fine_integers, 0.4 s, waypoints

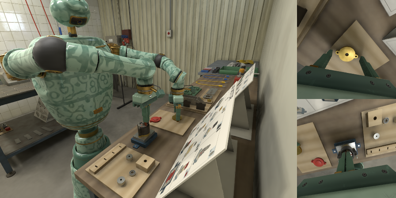R 478 2 114, 0 -4 -100, -1 -100 4, 2. L 517 235 38, 0 0 -100, 51 -86 0, 85. Base. Camera 811 -443 433, -53 76 -38, 83 56 -5
47778,249,11365,31001,-100,-5,166,51747,23525,3799,-30254,-8374,-23,8455,0,0,0

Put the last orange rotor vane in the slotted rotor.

47792,275,11106,31006,-93,1,0,51749,23538,3791,-30254,-8374,-21,8455,0,17,1
